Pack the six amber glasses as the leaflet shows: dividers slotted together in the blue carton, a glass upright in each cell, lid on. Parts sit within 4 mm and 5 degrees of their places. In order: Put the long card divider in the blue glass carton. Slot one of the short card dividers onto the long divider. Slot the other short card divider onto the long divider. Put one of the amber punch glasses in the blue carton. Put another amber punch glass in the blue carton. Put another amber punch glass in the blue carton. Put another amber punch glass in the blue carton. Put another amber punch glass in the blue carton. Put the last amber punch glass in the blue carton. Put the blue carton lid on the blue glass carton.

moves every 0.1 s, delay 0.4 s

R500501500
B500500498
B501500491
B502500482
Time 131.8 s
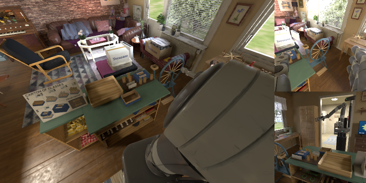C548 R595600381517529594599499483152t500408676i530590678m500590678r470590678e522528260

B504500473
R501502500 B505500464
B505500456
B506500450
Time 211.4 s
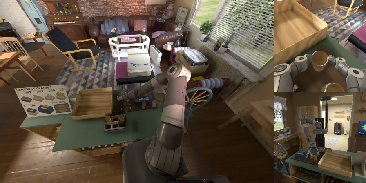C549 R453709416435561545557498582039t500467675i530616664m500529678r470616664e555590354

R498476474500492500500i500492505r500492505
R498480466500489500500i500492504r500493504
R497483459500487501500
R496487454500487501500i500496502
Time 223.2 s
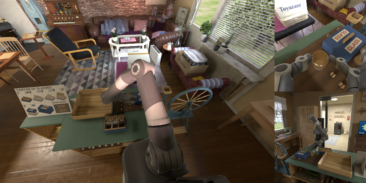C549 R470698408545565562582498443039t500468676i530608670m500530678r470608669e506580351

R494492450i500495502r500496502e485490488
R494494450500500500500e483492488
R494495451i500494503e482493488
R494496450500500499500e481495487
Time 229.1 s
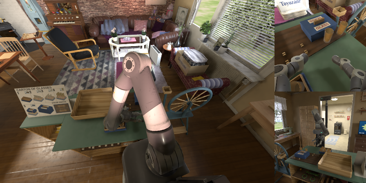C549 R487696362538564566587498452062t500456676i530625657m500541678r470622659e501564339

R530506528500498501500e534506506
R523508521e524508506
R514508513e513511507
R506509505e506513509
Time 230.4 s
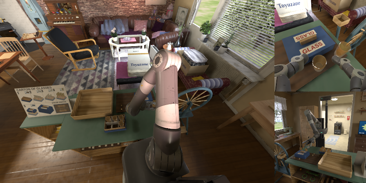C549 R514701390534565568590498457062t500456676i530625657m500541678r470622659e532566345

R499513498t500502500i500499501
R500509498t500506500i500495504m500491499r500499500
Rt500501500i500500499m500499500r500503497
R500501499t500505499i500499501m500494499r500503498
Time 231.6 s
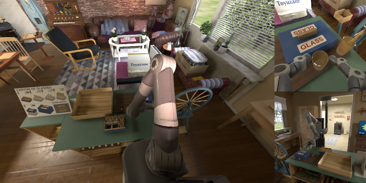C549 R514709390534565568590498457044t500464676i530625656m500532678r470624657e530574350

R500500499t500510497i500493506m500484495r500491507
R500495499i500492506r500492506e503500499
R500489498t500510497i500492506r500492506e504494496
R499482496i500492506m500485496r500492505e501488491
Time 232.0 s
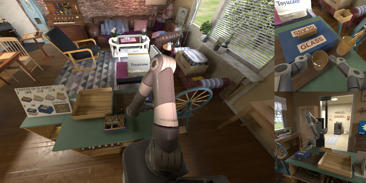C549 R514709389534565568590498457041t500466676i530623658m500530678r470624658e530574350

R495477494i500492505r500492505e498482487
R489476490i500492505r500492505e493482486
R483478486i500492505r500492505e488485488
R476480480500501499500i500492505r500492505e481488490
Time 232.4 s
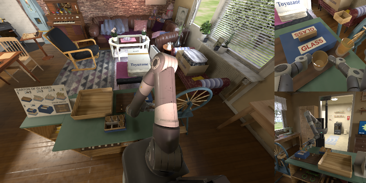C549 R514706389534565568590498457039t500467676i530614665m500529677r470613666e531572349

R470482476500502499500i500492504r500492504e474491491
R466486472500502500500e470494492
R464489470501502500500e468498494
R462491469500502500500i500496501r500497501e467501494
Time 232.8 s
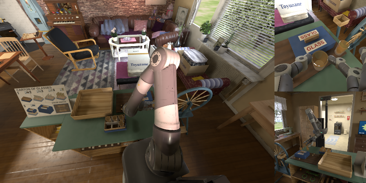C549 R508695385534565568590498457039t500467676i530604672m500529678r470603672e528562342

R461494468500502499500e465503495
R461495468500502499500e465506495
R461496468500502500500e466507494
R462497468500502500500e467508494
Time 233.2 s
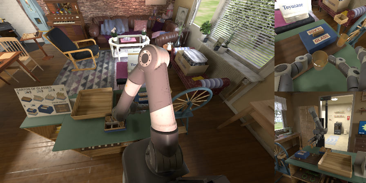C549 R493689372536564568589498455039t500467676i530597675m500529678r470597675e516557336

R461497469500502500500e468509493
R461497469500502500500e469509492
R462498469500502500500e470510491
R464499470e471512491
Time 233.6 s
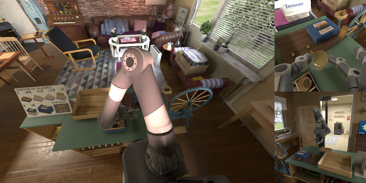C549 R476686358538564567588498452039t500467676i530594676m500529678r470595676e500557331

R467500472500501500500e474512492
R473503478e479512495
R481506484e484512499
R490507491e491511503
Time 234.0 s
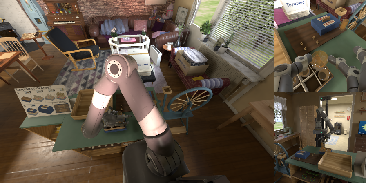C549 R459685344540564566586498450039t500467676i530594676m500529678r470595676e485559325

R497507496
R500505498
hold
hold
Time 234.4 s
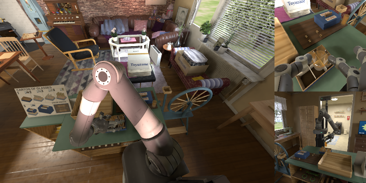C549 R449686336540564565586498449039t500467676i530594676m500529678r470595676e474564320

hold
R500506499
R500512498
R500519498501500501500
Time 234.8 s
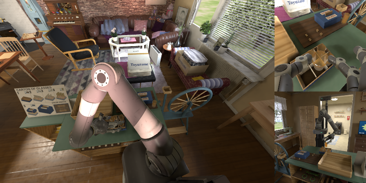C549 R448688335540564565586498449039t500467676i530594676m500529678r470595676e472565320

R500524498e490522511
R500525498e490525512
R500525499e491524511
R500525499e492523510
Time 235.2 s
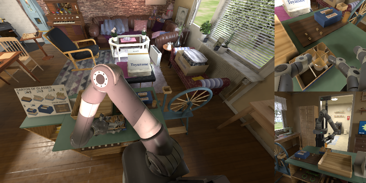C549 R448691335540564565586498449039t500467676i530594676m500529678r470595676e471567321

R500523498e494522509
R500517498
R501511499
R500508499
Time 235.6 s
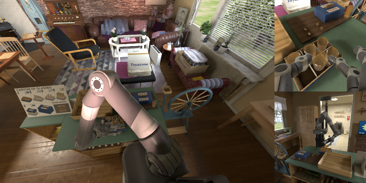C549 R449703335540564566586499449039t500467676i530594676m500529678r470595676e465576323

R500506498
R500503498
R500501499500500500500t500507498m500489497
Rt500502499m500496499
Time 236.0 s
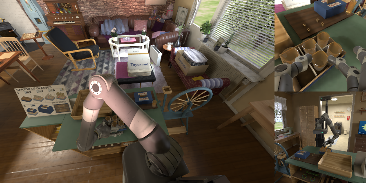C549 R448709335540564566586499449039t500467676i530594676m500529678r470595676e462582324

Rt500499500m500501500
Rt500498500m500502500
Rt500497500m500503500
Rt500496500m500504500
Rt500494500i500514493m500507500r500514493
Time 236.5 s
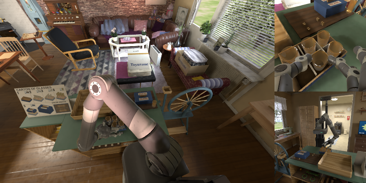C549 R448710335540564566586499449040t500467676i530594676m500529678r470595676e461583324

Rt500496500i500517491r500517491
Ri500521488r500517490
R501497499i500514490r500516489
R501492499i500512491r500513490
R502486500t500496500i500508493m500503500r500509493
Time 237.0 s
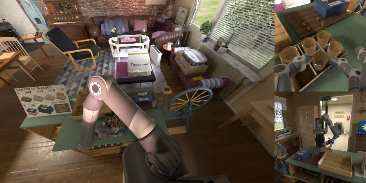C549 R448710335540564566586499449052t500461676i530601673m500536678r470602673e462583324

R505482503i500506495r500505496e515487507
R512481508499499501500e525484514
R522483515496497502500
R530486521493495503500e549472520
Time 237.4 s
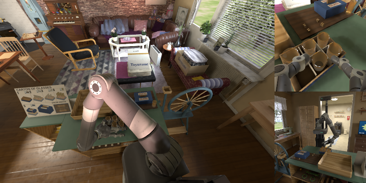C549 R449708335540564566586499449055t500460676i530620660m500539678r470621660e462582324

R535489525490492505500e556463511
R537492527488490506500e560458500
R537494528488490505500e558460493
R537495529488490505500e553465487
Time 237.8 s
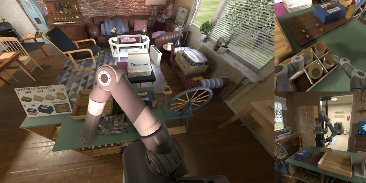C549 R457699342535569563588498453061t500457676i530624657m500541678r470624658e478569329

R536496529489489504500e546471484
R536497529490489503500e543481489
R538499530491489502500
R540500532493489502500
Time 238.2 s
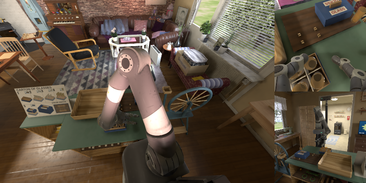C549 R473696355520582554595498468061t500456676i530624657m500541678r470624658e502550325

R540500532496488501500
R540500530499488500500
R541501529502488500500e537506509
R541501527504489500500e542510511
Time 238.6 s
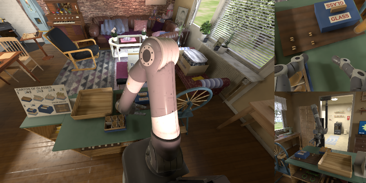C549 R487696368510588546599498483061t500456676i530624657m500541678r470624658e516544321

R539502522507490501500e545513510
R536502518508490501500e548515508
R534502513509490501500e547516504
R534502508510491502500e544516501
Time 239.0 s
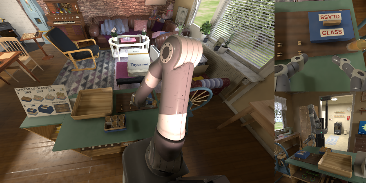C549 R506696382501589546600498502061t500456676i530624657m500541678r470624658e533543321

R533503504510491502500e541516499
R535503503510492503500e540517497
R537505502509493503500
R533506502506495502500
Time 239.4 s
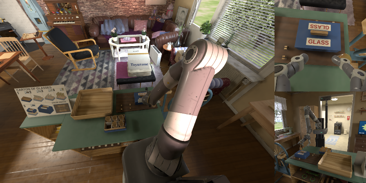C549 R521696390492583555598497517061t500456676i530624657m500541678r470624658e554547321

R526507503
R514508503
R502509501501500500500
R495507500
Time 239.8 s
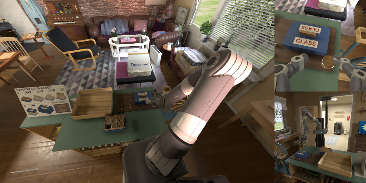C549 R537698392483575564596497529061t500456676i530624657m500541678r470624658e573553317

hold
hold
hold
hold
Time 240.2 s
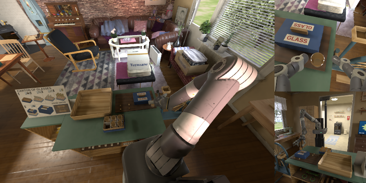C549 R538701395481573565595499530061t500456676i530624657m500541678r470624658e574559318

hold
hold
R506499497
hold
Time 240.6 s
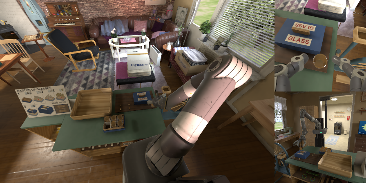C549 R538701395482574565595497530061t500456676i530624657m500541678r470624658e576559319

hold
hold
hold
R500506498
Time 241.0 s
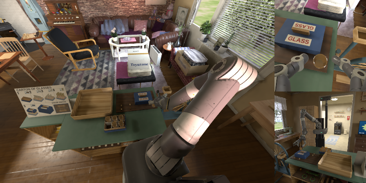C549 R542701394482574565596497530061t500456676i530624657m500541678r470624658e582559317

R498512499
R497515500
R496515500t500504500m500496500
R494513499t500502500i500500501m500497500
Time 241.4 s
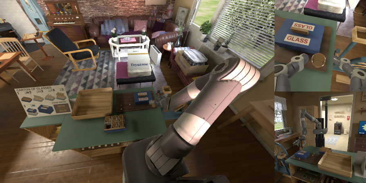C549 R542701394482573565596498530061t500456676i530624657m500541678r470624658e582559316

R493509500t500506499i500496504m500492499r500498502
Rt500501500i500500501m500499500r500501499
Rt500505499i500498502m500494499r500499500
R499501498t500501501i500502498m500501501r500502498
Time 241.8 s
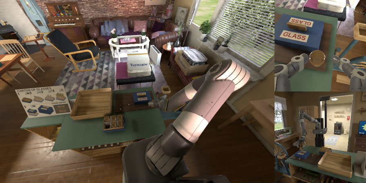C549 R538708395481573565596498530059t500458676i530624657m500539678r470624658e577565322

Rt500503501m500497501
Rt500504501m500497501
Rt500505500m500495500
Rt500505500m500495500
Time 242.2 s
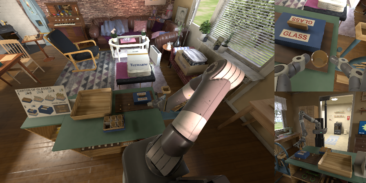C549 R537709395482574565595497530050t500461675i530623659m500534677r470621660e577567325

Rt500505500m500495500
R500500499t500501500m500498500
R499500499t500504499i500501499m500493498r500501499
Rt500508498i500497502m500487496r500497502
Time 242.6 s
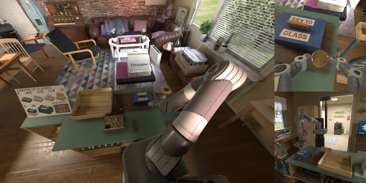C549 R540709395482574565595497530043t500465676i530622659m500531678r470622659e581567323

R498499499t500510497i500493505m500485495r500493506
R497494499i500492506r500492506
R495489499t500511497i500495504m500485496r500494504
R492482497500498500500i500498501r500495503
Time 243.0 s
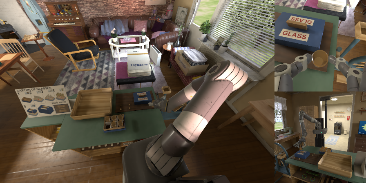C549 R540709395482574565596498529041t500466676i530621660m500530678r470621660e580567323

R487478495500495500500r500493504
R484479492500491499500r500492505
R481483491500486500500i500503498r500492505
R483488491500483501500r500493504
